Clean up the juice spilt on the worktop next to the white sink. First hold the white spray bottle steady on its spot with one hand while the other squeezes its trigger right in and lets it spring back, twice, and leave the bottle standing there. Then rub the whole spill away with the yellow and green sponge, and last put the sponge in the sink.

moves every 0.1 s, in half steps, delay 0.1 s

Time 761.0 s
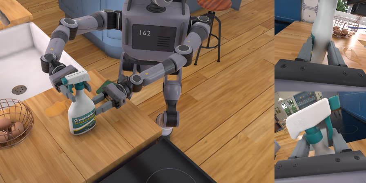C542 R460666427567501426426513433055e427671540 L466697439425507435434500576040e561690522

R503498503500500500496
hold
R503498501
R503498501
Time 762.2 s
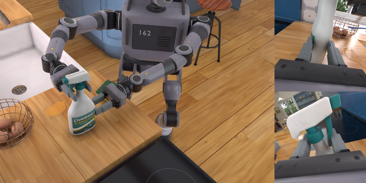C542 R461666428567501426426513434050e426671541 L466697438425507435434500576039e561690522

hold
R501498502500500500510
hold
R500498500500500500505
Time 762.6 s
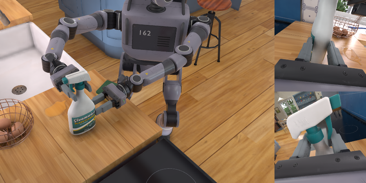C542 R461666428567501426426513434050e426671541 L466697438425507435434500576039e561690522

hold
hold
R502500499
R499500498500500500503
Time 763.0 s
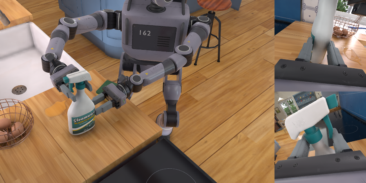C542 R461666428567501426426513434057e426671541 L466697438425507435434500575039e561690522

hold
hold
hold
R500500500
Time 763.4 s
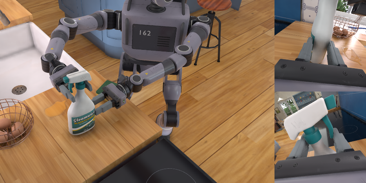C542 R460666428567501426426513434060e426671541 L466697438425507434434500575039e561690523

R499500498
hold
R499500498
R499500498498500501506
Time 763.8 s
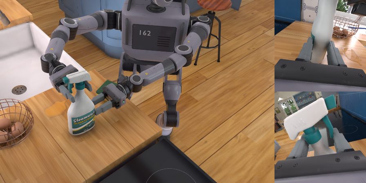C542 R460666427567501426426513434061e427671540 L466697438425507434434500575038e561690523

hold
R500500500 L499500503500500500490
hold
L500500500
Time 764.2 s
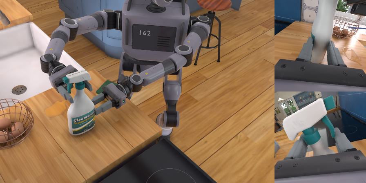C542 R460666427567500426426513434067e427672540 L466697439425507434434500575038e561690522

hold
hold
L499500498500500500510
hold
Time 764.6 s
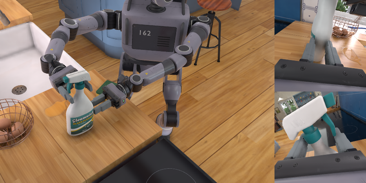C542 R460666427567501426426513434067e427672540 L466697439425507435434500575028e561690522

hold
hold
R497500497498502501500 L510500509500500500516
R494500494499504503503 L523498518500500500540
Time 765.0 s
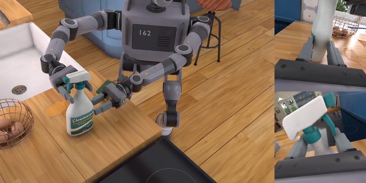C542 R460666427567501426426513434067e427672540 L466697439425507435434500576052e561690523

R493498492499504503500 L538496525500500500530
R491496492497504503506 L546492531500500500516
R489496493495506504500 L561482526
R492498494497506503504 L575472515
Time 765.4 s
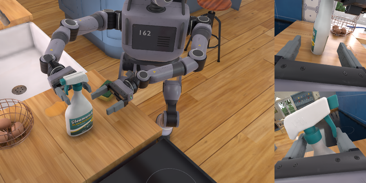C542 R458666425565500424424510436073e428672539 L474696445425507435434500575094e575692517

R494498494497506505500 L583462501
R494498496497506505503 L585460494
R494496496496508506500 L582458493
R494496496495508504504 L574464494
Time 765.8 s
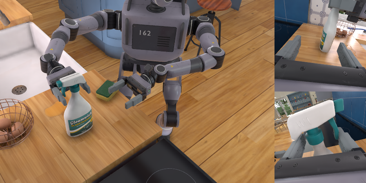C542 R456666424561501421421506439080e428672540 L492688445425507434434500575094e595686515

R494496496495508504500 L561468494499500498500
R492498496497508505504 L549476494
R493498498497506505500 L526486495
R492498501497508503500 L508494499
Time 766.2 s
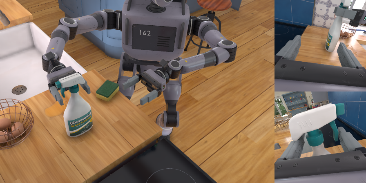C542 R455665423556500417417502444088e426671541 L505682444425507434434500575094e607678517

R487500506498512501500
R485500518500516500500
R481500525500518500500
R478500529500520500500
